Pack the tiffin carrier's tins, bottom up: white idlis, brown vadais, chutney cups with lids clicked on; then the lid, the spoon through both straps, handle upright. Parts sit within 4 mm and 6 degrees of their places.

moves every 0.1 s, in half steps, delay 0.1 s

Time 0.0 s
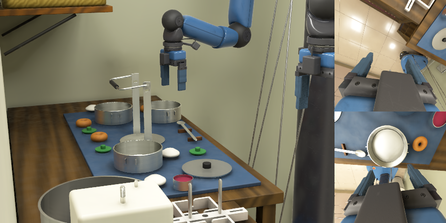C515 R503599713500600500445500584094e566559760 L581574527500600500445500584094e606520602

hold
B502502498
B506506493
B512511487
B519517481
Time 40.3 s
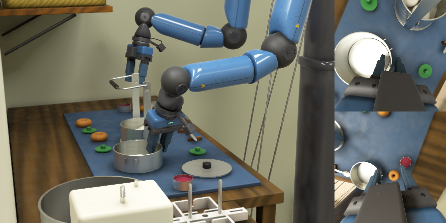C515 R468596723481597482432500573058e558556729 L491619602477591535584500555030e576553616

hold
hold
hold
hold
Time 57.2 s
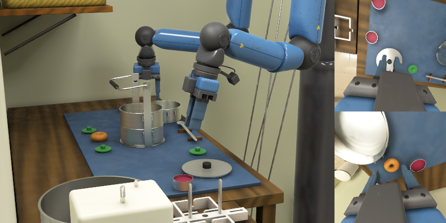C515 R480614732500599513400501495064e560556728 L514596576475597492470500595022e594556624

R500500500502500501500
R500500500
R500502500500500500497
R497518501500500500496
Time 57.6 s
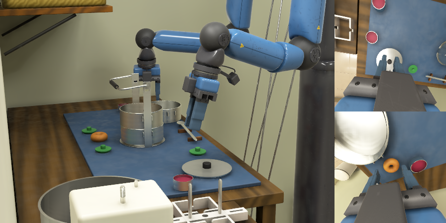C515 R479615732499599514400500495064e560556728 L515596576475597492470500595022e594556624

R495536502
R497542501
R500538500
R500524500
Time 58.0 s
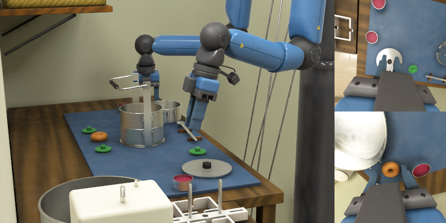C515 R479622733500599514400500495060e558556728 L515596576475597492470500595022e594556624

hold
hold
R500498500500500500497
R500500500500500500496
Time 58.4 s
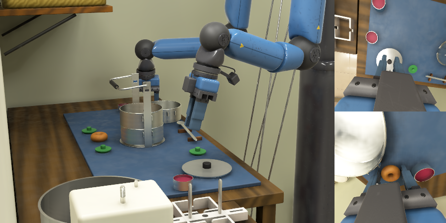C515 R479625733499599514400500495060e558556728 L515596576475597492470500595022e594556624

R500500500500500500497
hold
R502500501500500500497
hold
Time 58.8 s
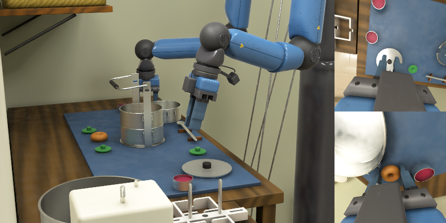C515 R479625733500599514400500495054e558556728 L514596576475597492470500595022e594556624

hold
R500500500
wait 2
R500480500
R499458496
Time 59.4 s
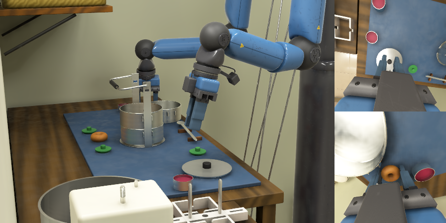C515 R479625733500599514400500495052e558556728 L515596576475597492470500595022e594556624

R499436478502494501500
R500420458502490501500
R505424436502490501500
R511438417499492502500
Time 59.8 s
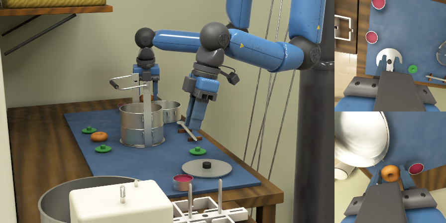C515 R479612728498599515400500491052e559556728 L514596576475597492470500595022e594556624

R517454407
R522466400497504501500
R525476396497506501500
R527484395496508501500
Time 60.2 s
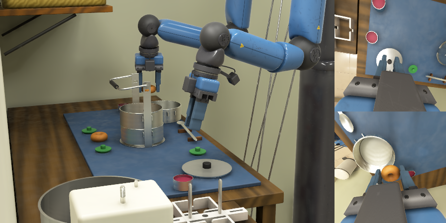C515 R482601708496599515401498489052e558556727 L515596576475597492470500595022e594556624

R527488395496508501500
R526488393496506499500
R522488391496504499500
R516490391496506499500
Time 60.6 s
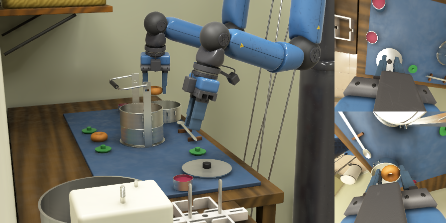C515 R488597685497599513400497494052e555556722 L515596576475597492470500595022e594556624

R507490393498510499500
R495488397499514497500
R471490418499524496500
R450496443501532496500
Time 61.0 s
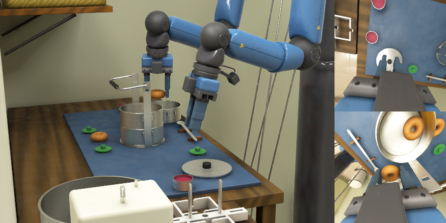C515 R490595662498599513400498501052e546552710 L515596576475597492470500595022e594556624

R452508469503528497500
R468516489501518498500
R485512499500508500500
hold
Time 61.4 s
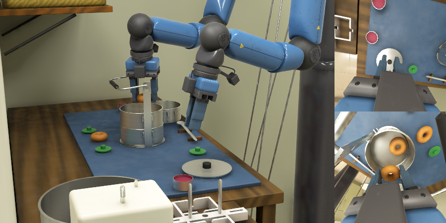C515 R481596653504599514402501521052e536547701 L514596576475597492470500595022e594556624

hold
hold
R500516500
R500536500
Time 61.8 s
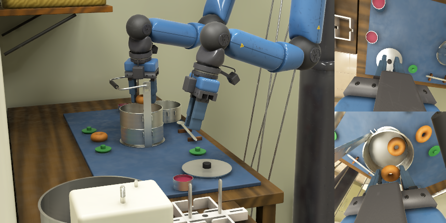C515 R480597653503599514402500521052e535547701 L515596576475597492470500595022e594556624

R500546500498500499500
R500548500
R500540500
R500526500499500502505
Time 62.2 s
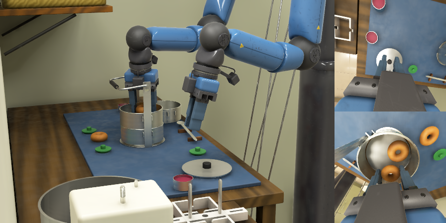C515 R480606653504599514402501521052e536547701 L514596576475597492470500595022e594556624

hold
R502502501500500500500
hold
hold
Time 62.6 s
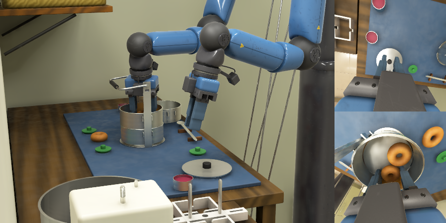C515 R480610653503599514402500521052e536547701 L515596576475597492470500595022e594556624

hold
hold
hold
R500480500
R500460500
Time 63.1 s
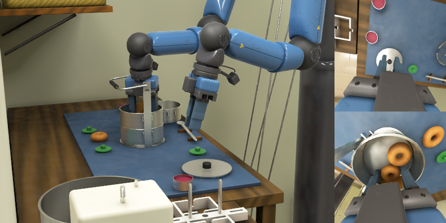C515 R480609653503599514402500521057e536547701 L515596576475597492470500595022e594556624

R500446500
R504440499500502500500
R525452500491506501500
R547470504482514502500
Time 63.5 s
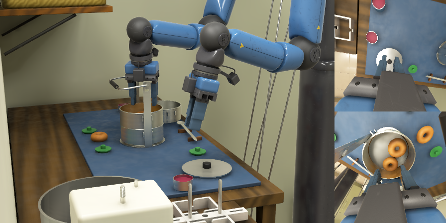C515 R481597653503599512403500523057e536547701 L514596576475597492470500595022e594556624

R553488518475524506500
R542500538468532508500
R506508561465536509500
R465512577464536511500
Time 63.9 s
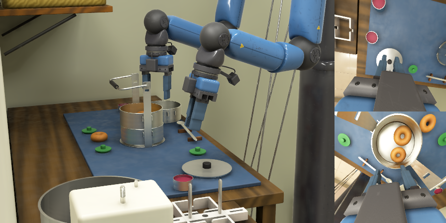C515 R491595659498600491409502541057e548554714 L515596576475597492470500595022e594556624

R430520573464528511500
R406524559466516514507
R390522536471516517500
R383516515474526521500
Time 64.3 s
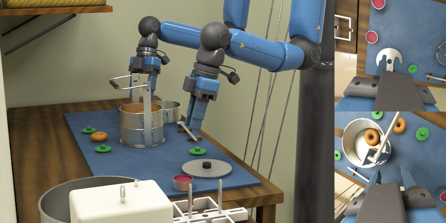C515 R474600674485593466418507557057e556556725 L515596576475597492470500595022e594556624

R388508489483540526500
R402504471490552528500
R436510470495542521500
R469518479498526512500
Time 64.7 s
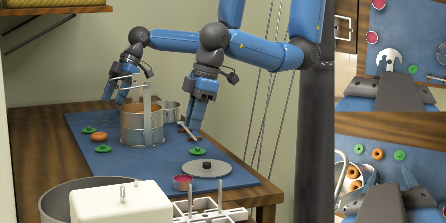C515 R451602671458583464438502579064e550555723 L514596576475597492470500595022e594556624

R487514487
R496504494501502503500
R500500500
hold
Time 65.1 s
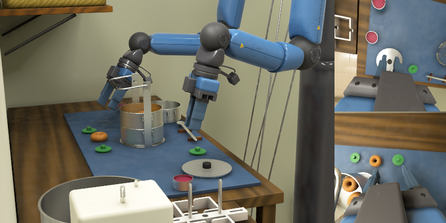C515 R448604669452581468445500583064e549555722 L515596576475597492470500595022e594556624

hold
R501500498
R501504498 L500504500
R500518500e500518500 L500518500e500518500
R500534500e500536500 L500534500e500536500
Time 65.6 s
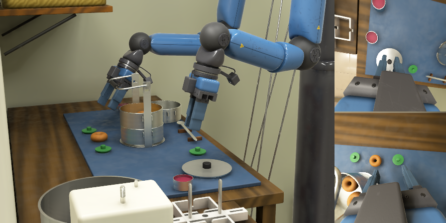C515 R449605669452582468445500583064e549555722 L514596576475597492470500595022e594556624

R500542500e500542500 L500542500e500544500
R500542500e500540500 L500542500e500540500
R500538500e500540500 L500538500e500540500
R500524500e500532500 L500524500e498532499
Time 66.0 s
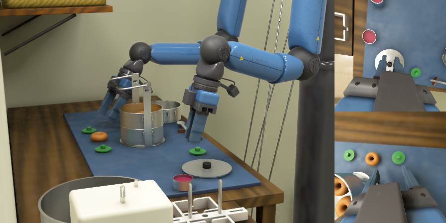C515 R448614669452582468445500583064e549563722 L514605576475597492470500595022e594565624

L500508500
hold
hold
hold
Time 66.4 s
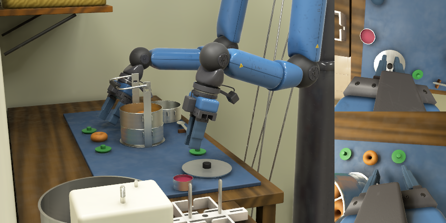C515 R448617669452581468445500583064e549567722 L514608576475597492470500595022e594569624

hold
R497500503503508491500
R496498507507518479500
R490492509508530465500
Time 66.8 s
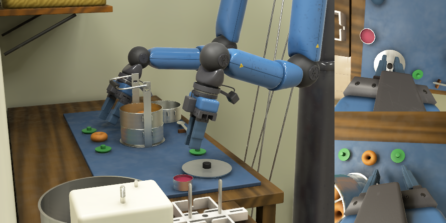C515 R448617670455584471448501586064e548567721 L514608576475597492470500595022e594569624

R484488509508540452500
R478478509506546445500 L500500500
R475472506501550441500
R468482500496554444500
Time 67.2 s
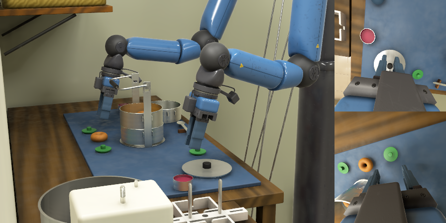C515 R444613672482597486480511597064e531561714 L515608576475597492470500595022e594569624

R465494492492556449500
R469506485489554458500
R476516477490552469500
R483520471491552476500
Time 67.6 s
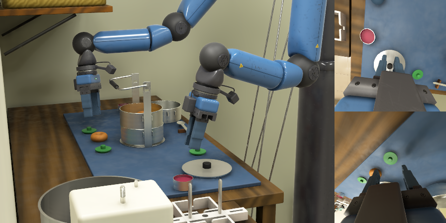C515 R437613669511597480527517595064e507545708 L514608576475597492470500595022e594569624

R497516454498560482500
R513514437508566488500
R533508429520562496500
R544502433527554501500
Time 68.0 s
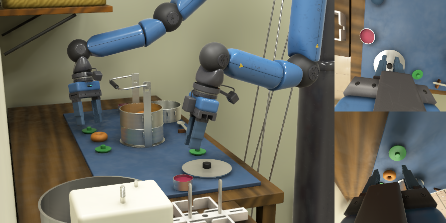C515 R437616658512596476568509573064e500537703 L514608576475597492470500595022e594569624

R540508452523538500500
R524514472515520499500
R510510489506508500500
R503504499
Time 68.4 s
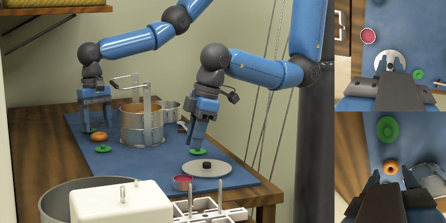C515 R445618648508599489584500555064e506539695 L515608576475597492470500595022e594569624

hold
hold
R502512501500500500497
R502524501498500499496
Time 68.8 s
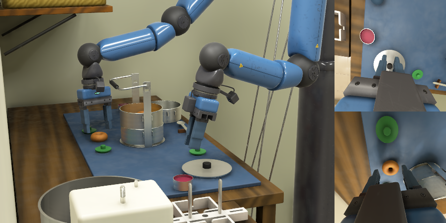C515 R444619648508599488584500554064e506539694 L514608576475597492470500595022e594569624

R500528500
R498526499
R500516500
R500504500
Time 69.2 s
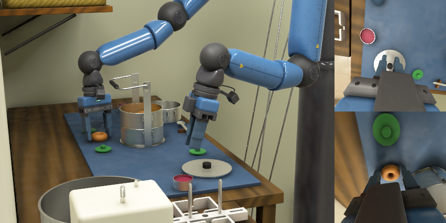C515 R445625648508599488584500554060e504535693 L514608576475597492470500595022e594569624

hold
R502498501500500500497
hold
R500500500500500500497
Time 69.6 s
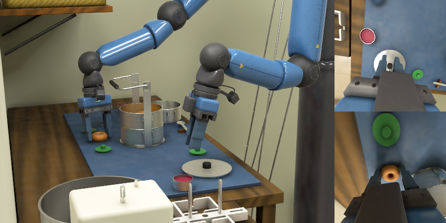C515 R445625648508599488584500554057e503535693 L515608576475597492470500595022e594569624

hold
R500500500500500500497
hold
R500498500500500500497
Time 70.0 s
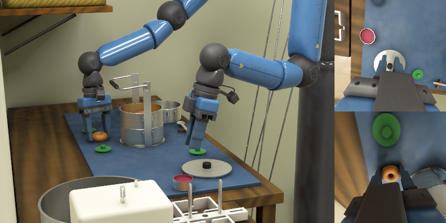C515 R445625648508599488584500554051e503535693 L514608576475597492470500595022e594569624

hold
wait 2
R500482500
R497464503499498502500
R487460521493490502500
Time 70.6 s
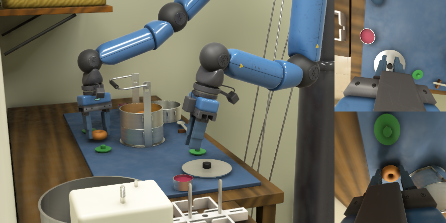C515 R444622648508599488584500555050e504536693 L514608576475597492470500595022e594569624

R472460537487478502500
R465462552486464504500
R469466559489452507500
R482468553497444509500
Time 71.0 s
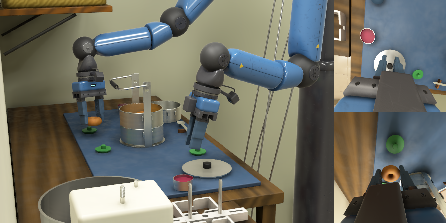C515 R438614657508598481570508571050e505541700 L515608576475597492470500595022e594569624

R494468542504442514500
R504472533507440517500
R509478529507442522500
R511488525508444526500
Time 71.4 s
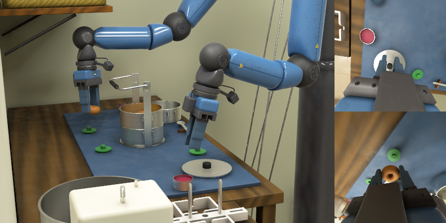C515 R437607666504599486531512594050e507545705 L514608576475597492470500595022e594569624

R512498521507446528500
R515510518504448531500
R516520514500450536500
R519530506499452540500
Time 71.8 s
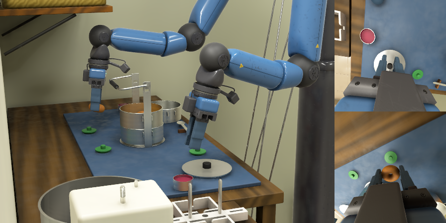C515 R440608671486598488488510599050e519554709 L514608576475597492470500595022e594569624

R523534501496456541500
R527532495492462542500
R529528491490466541500
R522522493491474533500
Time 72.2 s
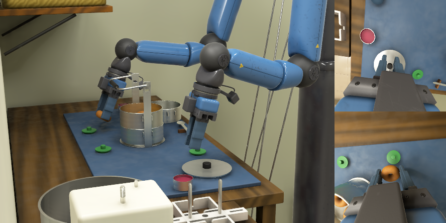C515 R445615671461589476454504589050e538564717 L515608576475597492470500595022e594569624

R515514493493484521500
R508506496496494511500
hold
R500500500500500500500
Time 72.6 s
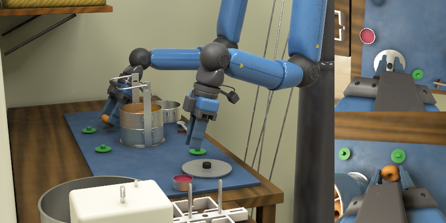C515 R448617670452582468445500584050e549567722 L515608576475597492470500595022e594569624

hold
R500498500
R500488500e498490499 L502488501e500490500
R500474500e500474500 L500472500e500474500
R500460500e500462500 L500460500e498462499
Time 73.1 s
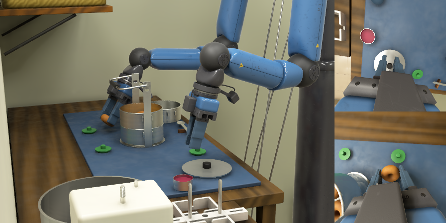C515 R448616669452582468445500583050e549566722 L515607576475597492470500595022e594568624

R502454501e500460500 L500456500e498460499
R502456501e500460500 L500456500e500460500
R502468501e500460500 L500466500e502460501
R500484500e500476500 L500484500e502476501
